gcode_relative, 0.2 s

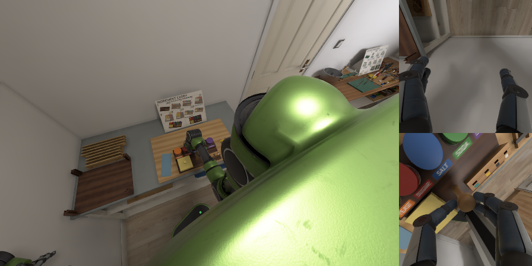R 411 -343 134, -29 -17 -94, -81 -48 34, 29, tips 0 -24 146, 12 22 147, -12 23 147. L 407 530 243, 11 8 -99, -86 50 -6, 126, tips 0 75 145, 12 -74 147, -12 -74 147. Base. Head -45 55. Camera 84 -50 1030, 40 -40 -82, -70 -71 0

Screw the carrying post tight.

T1 G91 G1 X0.3 Y-0.3 Z-0.3 A0.0 B0.0 C-0.2 S9.8
T1 M100 (thumb) 0.0 21.3 -10.2
T1 M100 (index) 0.0 -15.9 -6.9
T1 M100 (middle) 0.0 -16.0 -5.9
